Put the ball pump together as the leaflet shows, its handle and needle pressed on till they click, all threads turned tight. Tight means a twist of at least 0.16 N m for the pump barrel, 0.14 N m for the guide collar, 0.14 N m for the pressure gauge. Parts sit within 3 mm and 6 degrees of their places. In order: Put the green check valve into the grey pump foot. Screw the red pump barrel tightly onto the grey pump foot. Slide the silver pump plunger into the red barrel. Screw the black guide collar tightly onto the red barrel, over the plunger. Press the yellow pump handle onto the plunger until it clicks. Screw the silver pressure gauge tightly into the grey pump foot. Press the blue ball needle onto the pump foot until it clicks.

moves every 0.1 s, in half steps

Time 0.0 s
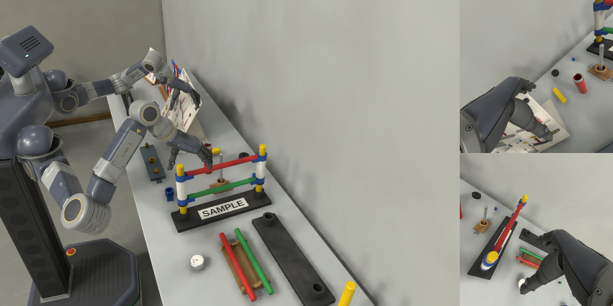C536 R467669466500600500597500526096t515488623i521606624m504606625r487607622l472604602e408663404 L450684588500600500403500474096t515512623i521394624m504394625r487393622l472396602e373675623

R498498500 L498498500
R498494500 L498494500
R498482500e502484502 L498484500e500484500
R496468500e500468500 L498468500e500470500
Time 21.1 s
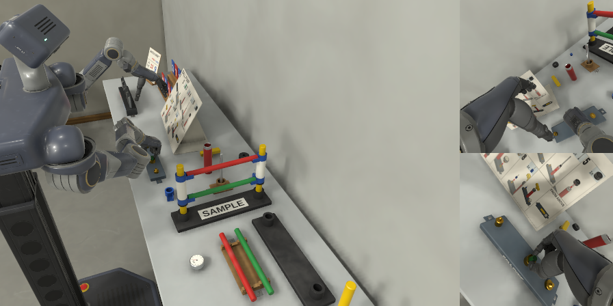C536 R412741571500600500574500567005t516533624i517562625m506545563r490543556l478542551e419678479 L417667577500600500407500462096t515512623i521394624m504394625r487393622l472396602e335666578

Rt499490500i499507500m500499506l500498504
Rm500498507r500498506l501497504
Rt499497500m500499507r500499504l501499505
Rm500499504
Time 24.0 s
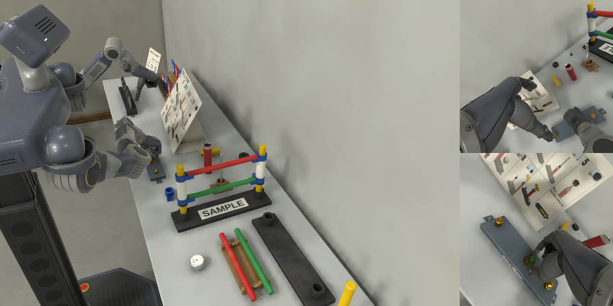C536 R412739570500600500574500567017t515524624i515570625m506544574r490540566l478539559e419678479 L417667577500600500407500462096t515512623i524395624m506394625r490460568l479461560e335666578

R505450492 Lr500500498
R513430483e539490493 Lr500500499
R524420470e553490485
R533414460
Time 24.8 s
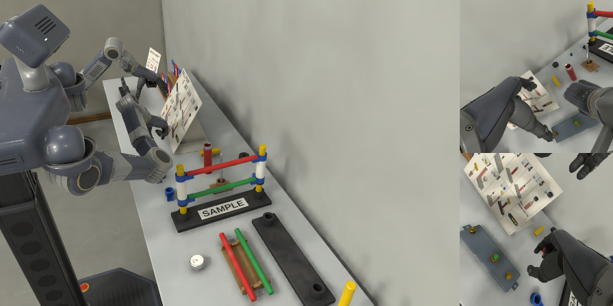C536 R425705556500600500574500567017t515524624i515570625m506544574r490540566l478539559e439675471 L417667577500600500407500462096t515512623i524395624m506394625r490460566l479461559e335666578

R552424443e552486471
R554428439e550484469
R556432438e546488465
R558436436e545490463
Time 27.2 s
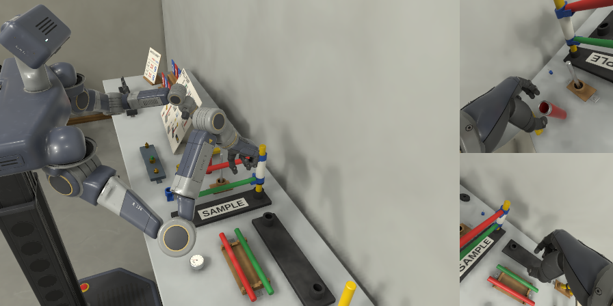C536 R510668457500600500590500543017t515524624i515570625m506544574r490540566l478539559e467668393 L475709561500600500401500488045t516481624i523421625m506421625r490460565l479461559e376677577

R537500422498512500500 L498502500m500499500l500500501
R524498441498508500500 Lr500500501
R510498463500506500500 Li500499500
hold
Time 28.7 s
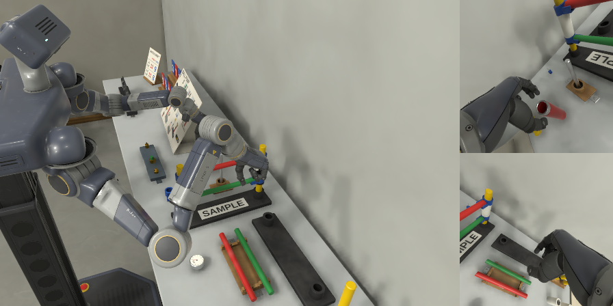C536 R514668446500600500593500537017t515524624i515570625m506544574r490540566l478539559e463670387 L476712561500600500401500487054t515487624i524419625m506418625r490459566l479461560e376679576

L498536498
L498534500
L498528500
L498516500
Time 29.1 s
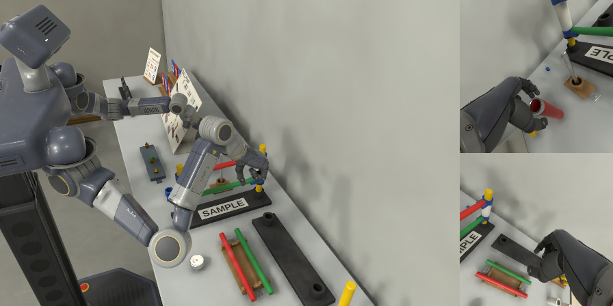C536 R514668447500600500593500537017t515524624i515570625m506544574r490540566l478539559e463670387 L476719560500600500401500487054t515487624i524419625m506418625r490459566l479461560e374683574

hold
hold
Lt500495500i500504500m500504500
Li500505500m500505500
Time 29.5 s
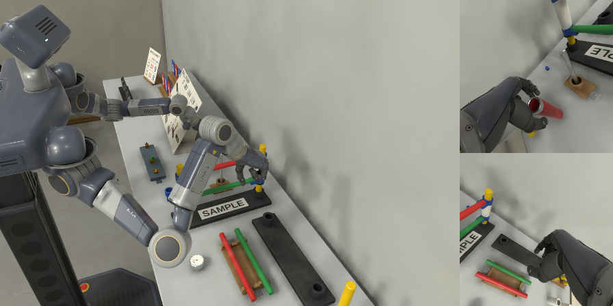C536 R514668447499600500593500537017t515524624i515570625m506544574r490540566l478539559e463670387 L476720561500600500401500487050t515485624i524421625m506420625r490459566l479461560e374683573

Lt500495500i500505500m500505500
Lt500496500i500505500m500505500
Lt500496500i500505500m500505500
Lt500496500i500505500m500505500
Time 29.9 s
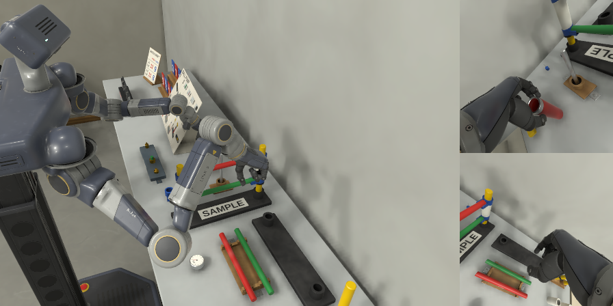C536 R514668447499600500593500537017t515524624i515570625m506544574r490540566l478539559e463670387 L476720561500600500401500487039t515481624i524426625m506426625r490459566l479461560e374683573

Lt500496500i500505500m500505500
Lt500496500i500505500m501505500
Lt500501500i500506500m501505500
Lt500495499i500503499m500502499
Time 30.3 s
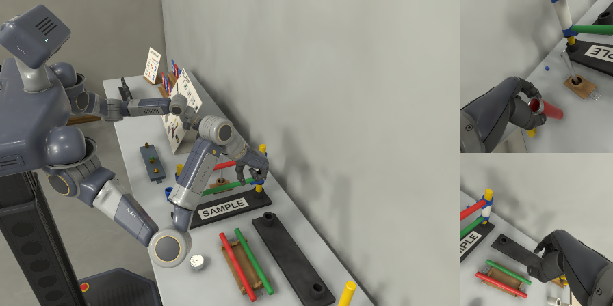C536 R514668447499600500593500537017t515524624i515570625m506544574r490540566l478539559e463670387 L476720561500600500401500487033t515479625i524431626m507431626r490459566l479461560e374683573

Lt501482496i499506498m499506498r500500497l500500498
Lt502471492i498510497m499509496
Lt503471490i498513496m500512495r500500497l501500497
Lt503471491i498515496m500514495r500500497
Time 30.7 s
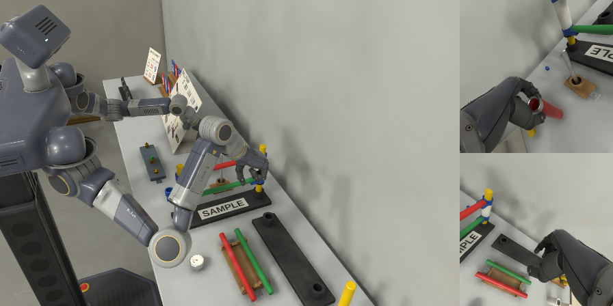C536 R514668447499600500593500537017t515524624i515570625m506544574r490540566l478539559e463670387 L476720561500600500401500487029t516475624i524431625m506431625r490460563l479461557e374683573

Lt502472491r500500497l501499498
Lr500500497l500500498
Lr500500497l500500498
L498494500
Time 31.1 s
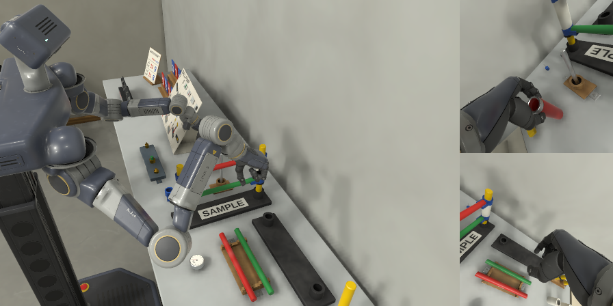C536 R514668447499600500593500537017t515524624i515570625m506544574r490540566l478539559e463670387 L476720561500600500401500487029t515476624i524432625m506431625r490460560l479460554e374683573

L498478500r500499497l500499498
L492456499500498500500e505478514
L470440502500492500500e489478517
L443436506500486500500r500499499l500499498e469486514
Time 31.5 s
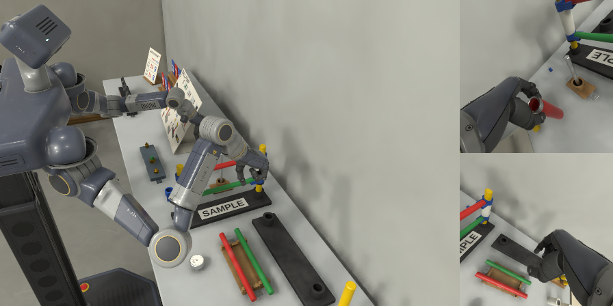C536 R515668447499600500593500537017t515524624i515570625m506544574r490540566l478539559e463670387 L472710561500600500401500483029t515476624i524432625m506431625r490459557l478459553e373680576

L419444509500484500500e447498509
L409456510500484500500e436504502
L425470509500488500500r499499499e448504499
L450478505500492502500e468500500
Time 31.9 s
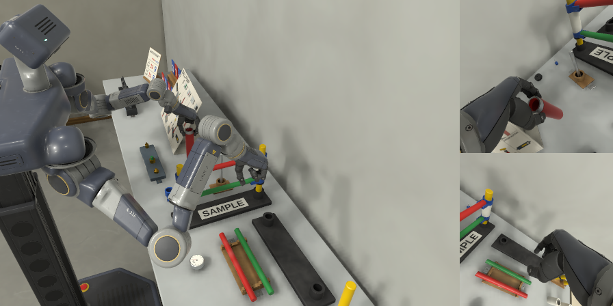C536 R514668447500600500593500537017t515524624i515570625m506544574r490540566l478539559e463670387 L455702563501600500404501473029t515476624i524432625m506431625r490458556l478458551e361680576

L476488502e488498501
L492496499500498502500e498498502
hold
hold
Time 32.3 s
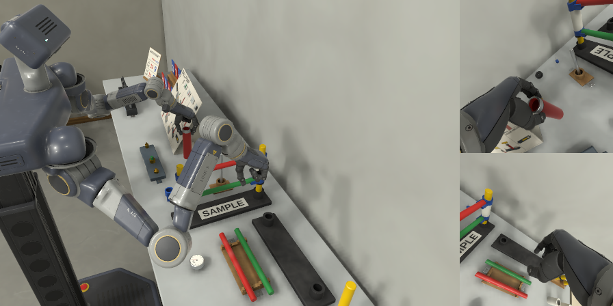C536 R515668447499600500593501537017t515524624i515570625m506544574r490540566l478539559e463670387 L454701563500600500404500471029t515476624i524432625m506431625r490457556l478458551e359680576

B499501500
B492506500
B480514500
L492496501 B469522501
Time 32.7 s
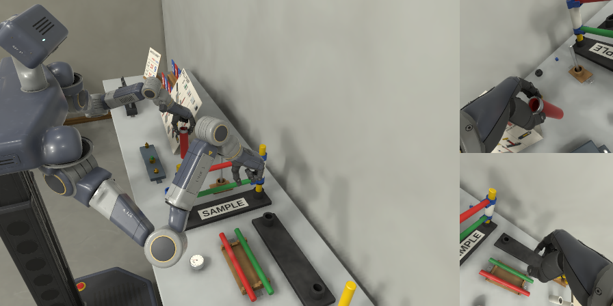C536 R509669448499600500593501537017t515524624i515570625m506544574r490540566l478539559e459670388 L449702564499600500404499472029t515476624i524432625m506431625r490457556l478458551e354680578

B465525501
B469522501
B480514500
hold
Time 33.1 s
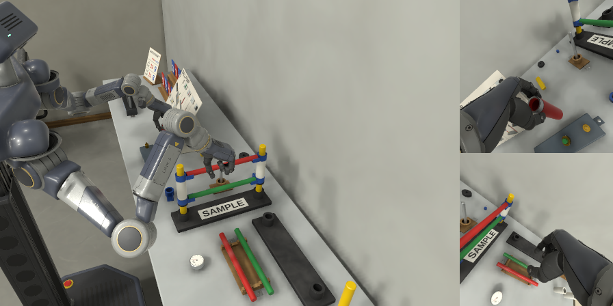C536 R491666452500600500593500537017t515524624i515570625m506544574r490540566l478539559e443670392 L431701569500600500404500471029t515476624i524432625m506431625r490457556l478458551e338680581

R519510493500500502500
hold
hold
hold
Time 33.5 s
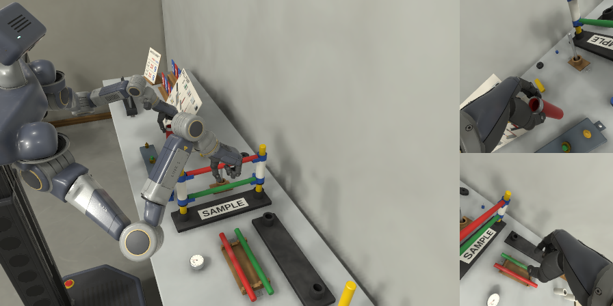C536 R496668451499600500593501537017t515524624i515570625m506544574r490540566l478539559e444670391 L435702568499600500404499471029t515476624i524432625m506431625r490457556l478458551e339680581

R486492501
hold
hold
hold
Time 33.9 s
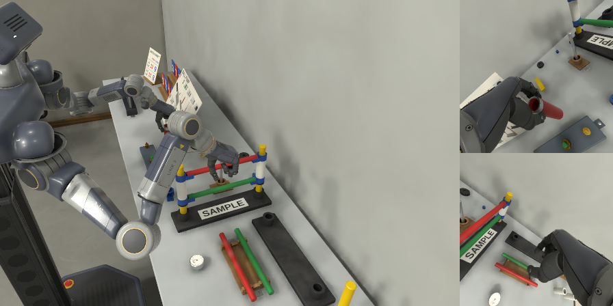C536 R494667452500600500593500537017t515524624i515570625m506544574r490540566l478539559e444670391 L433701568500600500404499471029t515476624i524432625m506431625r490457556l478458551e339680581

hold
L492494499500496500500
L486490501500494500500
L478486501500492500500
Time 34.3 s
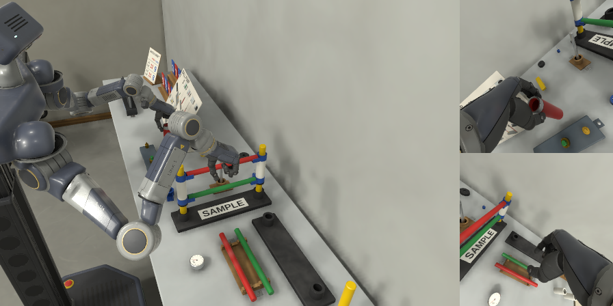C536 R494668451500600500593500537017t515524624i515570625m506544574r490540566l478539559e444670391 L432700568499600500405499468029t515476624i524432625m506431625r490457556l478458551e338680581

L470484502500490500500
L461482507492490501500
L455482513484490505500
L453492519479490509500
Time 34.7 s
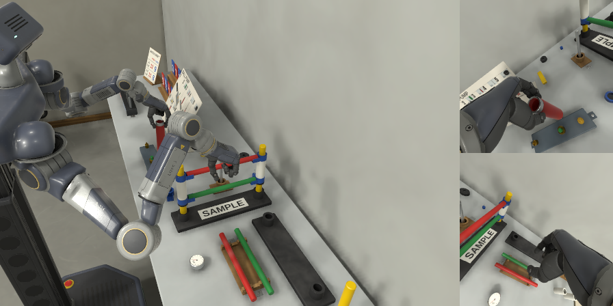C536 R495668451500600500593500537017t515524624i515570625m506544574r490540566l478539559e444670391 L425697570498600494408496462029t515476624i524432625m506431625r490457556l478458551e333681580

L454502525477490510500
L458510525483492509500
L464514524490494505500e471504490
L475520518e475508488
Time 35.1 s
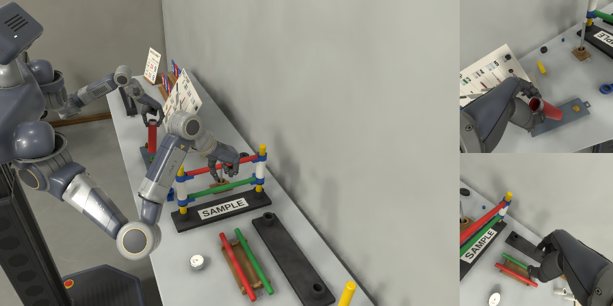C536 R495668452500600500593500537017t515524624i515570625m506544574r490540566l478539559e444670391 L416699575493598481411485458029t515476624i524432625m506431625r490457556l478458551e326682578

L485526513e481512485
L491526507
L496524504
L498518500
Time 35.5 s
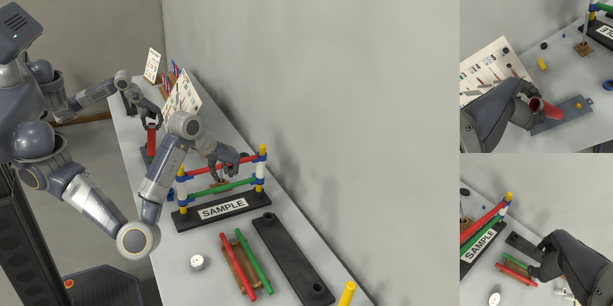C536 R495668451500600500593500537017t515524624i515570625m506544574r490540566l478539559e444670391 L414706577493598480411485457029t515476624i524432625m506431625r490457556l478458551e323685574

L498508500
L498502498
hold
hold
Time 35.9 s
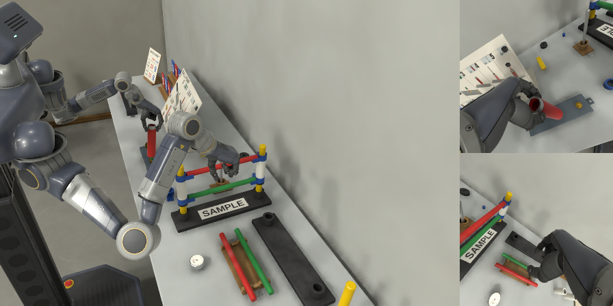C536 R495668451500600500593500537017t515524624i515570625m506544574r490540566l478539559e444670391 L414707577493598480411485457029t515476624i524432625m506431625r490457556l478458551e323686574

hold
L500508500
L502518500
L502518502
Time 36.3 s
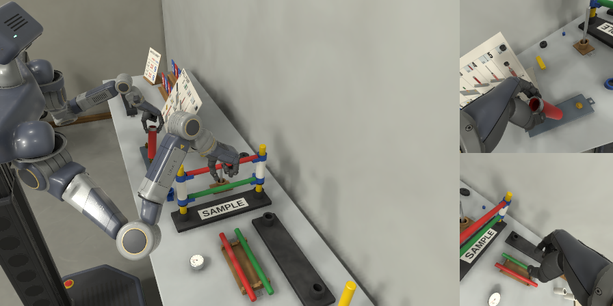C536 R495668451500600500593500537017t515524624i515570625m506544574r490540566l478539559e444670391 L414709577493598480411485457029t515476624i524432625m506431625r490457556l478458551e323687573

L502514500
L500510498
L498504498
L496500498t503472491
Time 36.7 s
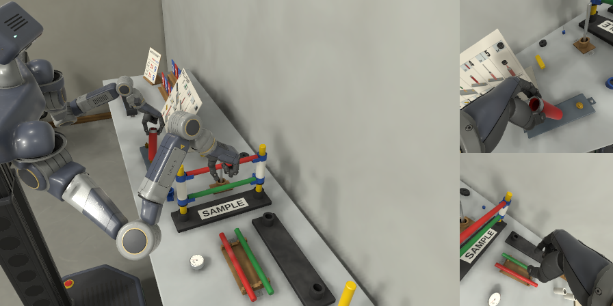C536 R495668451500600500593500537017t515524624i515570625m506544574r490540566l478539559e444670391 L415712577493598480411485457029t515476624i524432625m506431625r490457556l478458551e323688571

L496500494
L496500494
L496500494
L495500488506500498500
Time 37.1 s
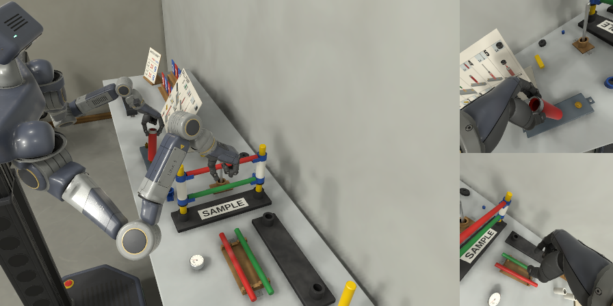C536 R495668451500600500593500537017t515524624i515570625m506544574r490540566l478539559e444670391 L414712576493598481411485457029t516476624i524432625m506432625r490457556l478458551e322688571

L491500481512500495500
L490498477518500493500
L490498475520500493500e483510483
L492498477518500495500
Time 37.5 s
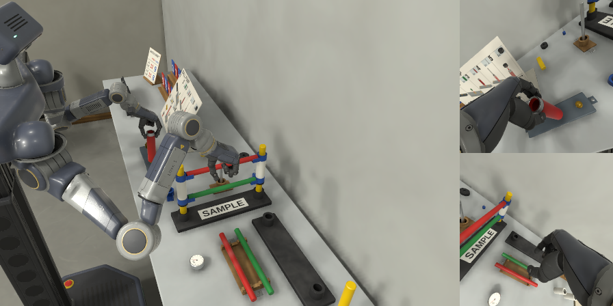C536 R495668451500600500593500537017t515524624i515570625m506544574r490540566l478539559e444670391 L413712572497600493410494456029t516476624i524432625m506432625r490457556l478458551e319691566

L493498482514500495500
L495498488508500497500
hold
hold
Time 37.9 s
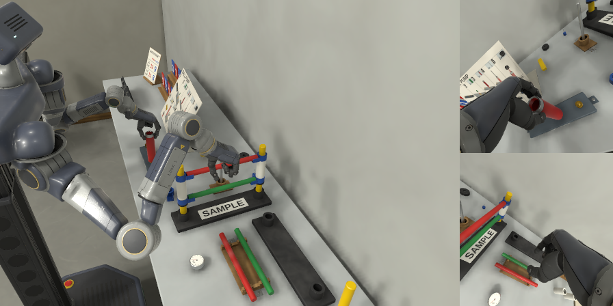C536 R495668451500600500593500537017t515524624i515570625m506544574r490540566l478539559e444670391 L412712570499600500410499456029t516476624i524432625m506432625r490457556l478458551e317693564

L498504500
L496508502
L496508502
L496506500500508500500
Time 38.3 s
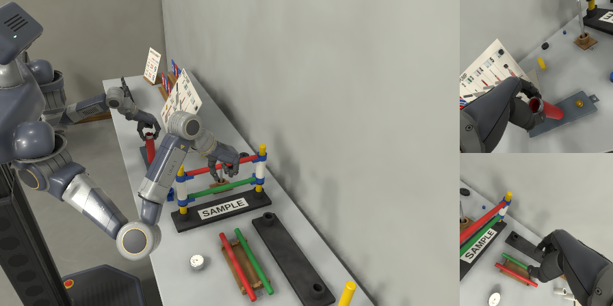C536 R495668451500600500593500537017t515524624i515570625m506544574r490540566l478539559e444670391 L412714571499600500410499456029t516477624i524432625m506432625r490457556l478458551e316693563

L496504498500546500500
L498504498500588500500
L498504498498608500500
L498502498498604500500t502478494i499511497m500510496
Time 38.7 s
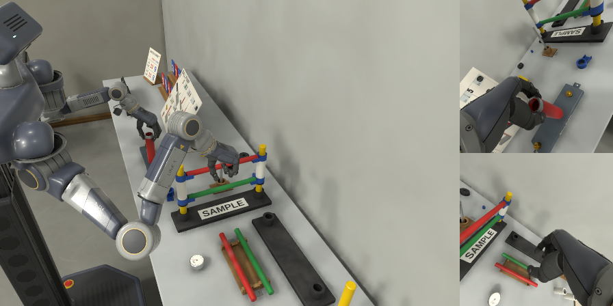C536 R494668451500600500593500537017t515524624i515570625m506544574r490540566l478539559e444670391 L411714571499600500402499518029t516476624i524432625m506432625r490457556l478458551e312684570

L500500498498566498500t500492498i500504499m500503499
L502498498500524500500t500501500i500499500m500499500
L510498497503504508500t499502500i499498500m500497500
L520500495507500517500t499502500i499496500m500496500
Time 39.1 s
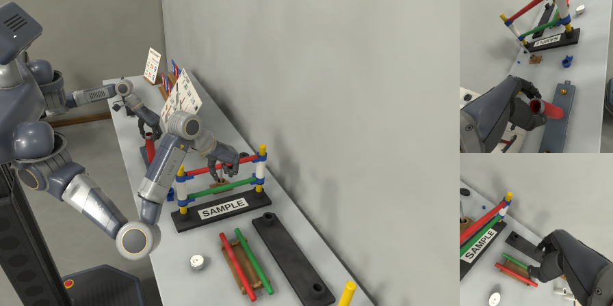C536 R494668451500600500593500537017t515524624i515570625m506544574r490540566l478539559e444670391 L412714571497600501407497537035t517481625i524431625m506431625r490457556l478458551e316679576

L530500498509500521500t499501499i500495500m500495500
L536498500509500521500t498500499i500494500m500494500r500500503l500501504
L536498500t497495499r500501504l500501503
L532496496t497488499r500502507l501502506
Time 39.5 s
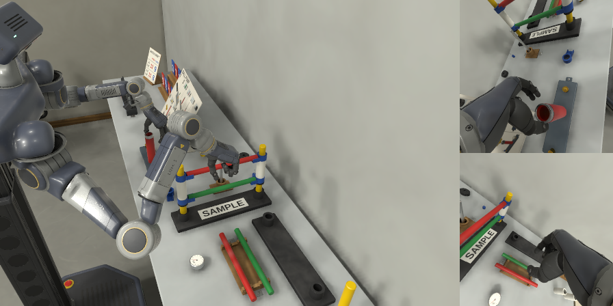C536 R495668452500600500593500538017t515524624i515570625m506544574r490540566l478539559e444670392 L419715572484598506408482536055t512495624i524424625m506424625r490458560l478459554e328673583

L527494486500500500500t500484499i500499500l501501503
L522496475t504483500r500499503l500500503
L512496467t508485500r500500502l500500502
L500498464t510489500r500500502
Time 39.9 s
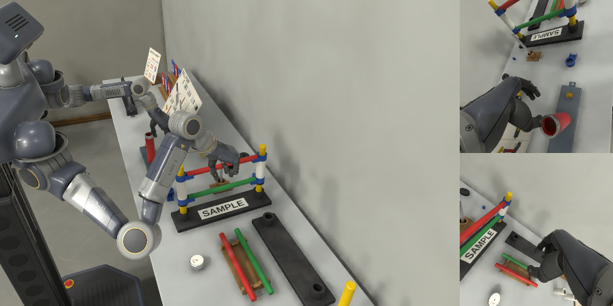C536 R495668452500600500593500537017t515524624i515570625m506544574r490540566l478539559e444670391 L423714568484598506409483537037t508476623i524424625m506424625r490459564l478460558e333673585

L488500467t511495500
L480502477t511501501r500501501l501500501
L473504488t509505502e480502497
L470504496t506509502
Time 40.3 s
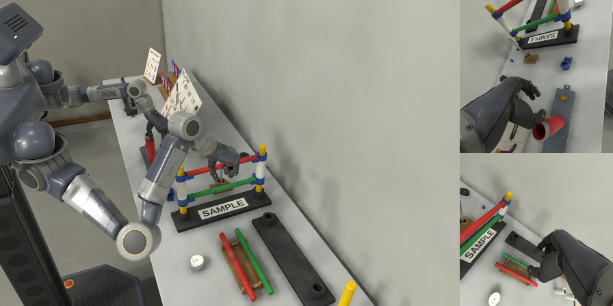C536 R495668451500600500593500537017t515524624i515570625m506544574r490540566l478539559e444670391 L421714564484598506409482537032t519471623i524424625m506424625r490460566l479461559e331673584

L471504508t502511502
L475504518t498511501
L482504525t494511501
L494502530t492510500
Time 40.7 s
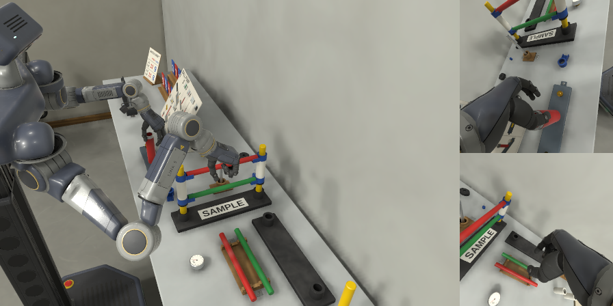C536 R494668451500600500593500537017t515524624i515570625m506544574r490540566l478539559e444670391 L416714566483598506409482536043t527482625i524424625m506424625r490460566l479461559e326674583

L506502532t490509500
L516500531
L525498520t487496500
L530498506t486489500
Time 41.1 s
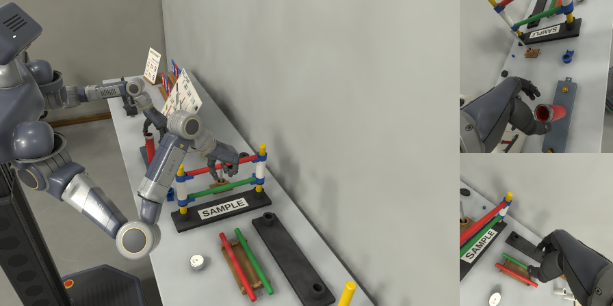C536 R494667452500600500593500538017t515524624i515570625m506544574r490540566l478539559e444670392 L418715571483598506408482536060t519499624i524424625m506424625r490460566l479461559e328674584

L527496488t489483499
L522496477t496482499
L512496471t503483500
L502498468t507488500
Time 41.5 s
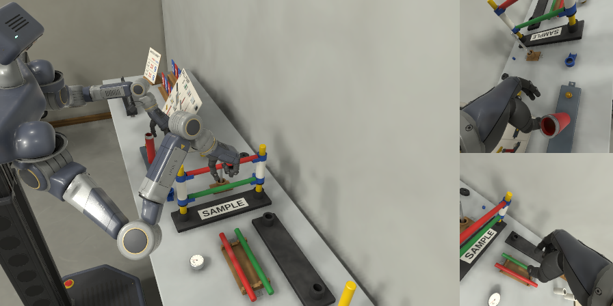C536 R495668452500600500593500537017t515524624i515570625m506544574r490540566l478539559e444670391 L423715569484598506409482536043t504482623i524424625m506424625r490460566l479461559e333673585

L490500469t510493501e500498500
L482500477t511498501
L473502486t511503502
L468504494t510508502
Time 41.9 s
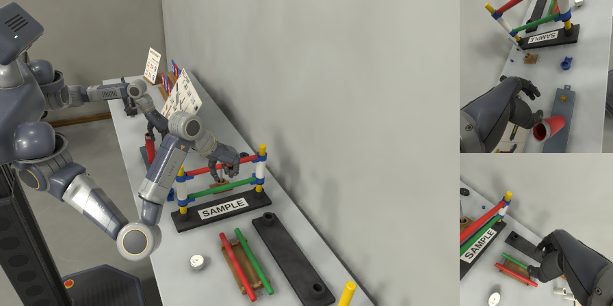C536 R495668451500600500593500537017t515524624i515570625m506544574r490540566l478539559e444670391 L421714564484598507409482537031t513469623i524424625m506424625r490460566l479461559e331673584

L470506506t507512502
L473506518t503514502
L482504527t498514501
L492502532t494513501
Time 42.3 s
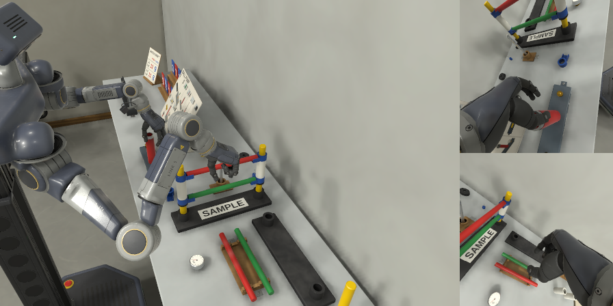C536 R494668451500600500593500537017t515524624i515570625m506544574r490540566l478539559e444670391 L416715566483598506409482536042t527481624i524424625m506424625r490460566l479461559e326674583

L504502532t491511500
L514500531t486506500
L523498520t485498500
L528498506t487490500
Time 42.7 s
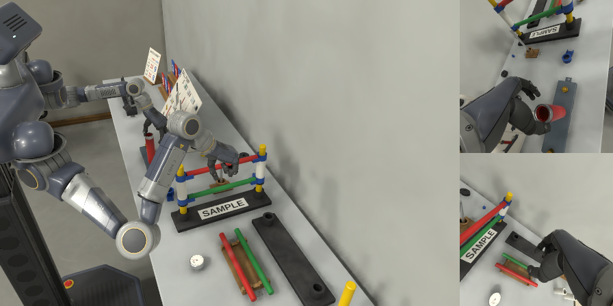C536 R494667452500600500593500538017t515524624i515570625m506544574r490540566l478539559e444670392 L418715571483598506408482536059t514498624i524424625m506424625r490460566l479461559e328674583

L529498490t491485499
L523498480t497483499
L512498471t503483500
L502498468t508487500
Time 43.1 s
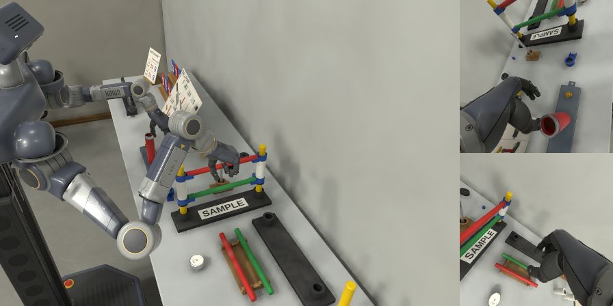C536 R495668452500600500593500537017t515524624i515570625m506544574r490540566l478539559e444670392 L423715568484598506409482537042t503481623i524424625m506424625r490460566l479461559e332673584

L492498469t511491501e500498500
L484500473t513497501
L483502485t512502502
Lt510507502
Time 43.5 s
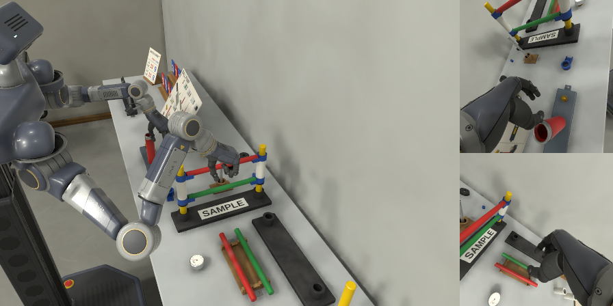C536 R495668451500600500593500537017t515524624i515570625m506544574r490540566l478539559e444670391 L421714564483598507409482537033t515472623i524424625m506424625r490460566l479461559e332673584

Lt507509502
Lt504510501
Lt501511501
Lt499511500
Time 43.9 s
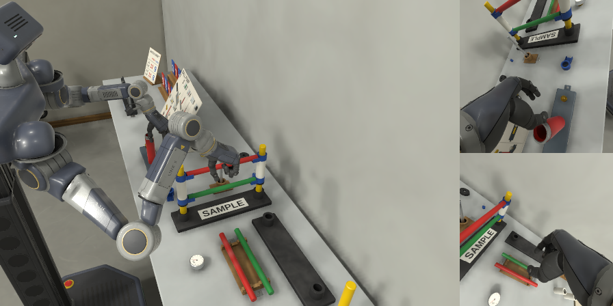C536 R495668451500600500593500537017t515524624i515570625m506544574r490540566l478539559e444670391 L421715564483598506409482536039t521478624i524424625m506424625r490460566l479461559e332673584

L496502498t497511500
L503502482t496510500
L506502470t495509500
L486500471t496502500
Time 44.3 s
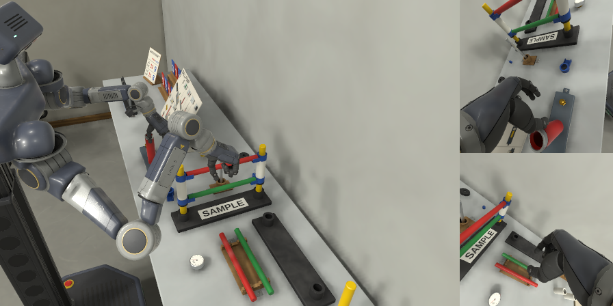C536 R494668452500600500593500537017t515524624i515570625m506544574r490540566l478539559e444670391 L422715560483598506409482536048t517487624i524424625m506424625r490460566l479461559e333674584

L463498483t498497500
L452498501t499495500
L453498517
L460500531e458492493
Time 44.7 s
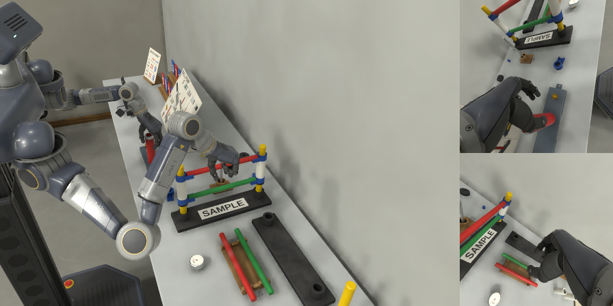C536 R494668451500600500593500537017t515524624i515570625m506544574r490540566l478539559e444670391 L413715561484598506408483536045t515484624i524424625m506424625r490460566l479461559e324676581

L473500542
L493496546497500492500
L505494542493500482500
L502498524492500477500
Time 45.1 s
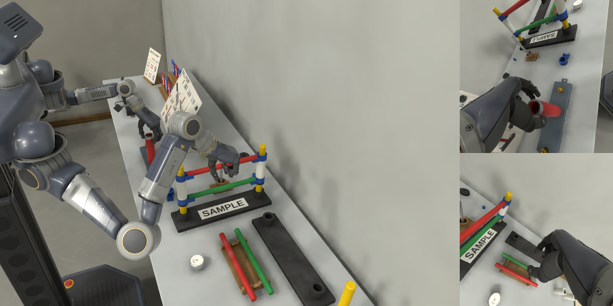C536 R495668451500600500593500537017t515524624i515570625m506544574r490540566l478539559e444670391 L412715569490599504408490537044t515483624i524424625m506424625r490460566l479461559e318676579

L495502508493492480500t500496500i500505500m501504500
L494502502497460490500
L498500500500436496500t500496500i500505500m500504500
L500498498500456498500t500496500i500505500m500504500
